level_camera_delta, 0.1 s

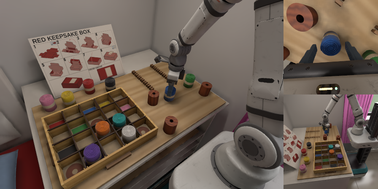R 172 508 596, 1 100 0, 30 0 95, 75. Base. Camera 593, 3 68 73, 100 -5 0

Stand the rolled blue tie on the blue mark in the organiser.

R500502500500500500463 B500500500
